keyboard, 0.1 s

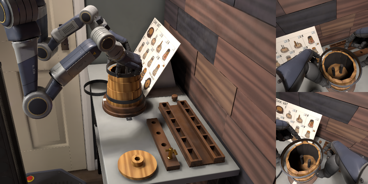R -24 516 1051, -10 92 37, 96 -1 28, 46, tips 12 5 124, 13 86 125, 6 45 63, -10 43 56, -22 42 51. L -61 517 1176, 13 92 -37, -96 2 -28, 64, tips 13 7 124, 12 -98 126, 6 -45 62, -10 -43 56, -22 -41 51. Base. Camera 703, 1 50 87, 100 -3 0

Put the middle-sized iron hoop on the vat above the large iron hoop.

R> a1 f7 l1 x15 L> a1 f7 s1 l1 x15
